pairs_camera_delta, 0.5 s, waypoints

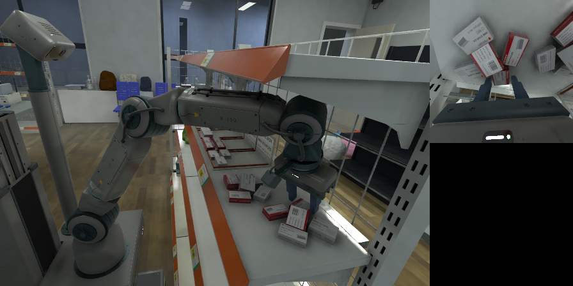R 206 136 477, 25 78 57, -60 -33 72, 44. Base. Camera 1280, 5 -92 -38

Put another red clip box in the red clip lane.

position x=-1 y=+14 z=+5 rotation rx=+0.2 ry=+0.1 rz=-0.3 | base forward=+0 left=+0 turn_left=+0.0
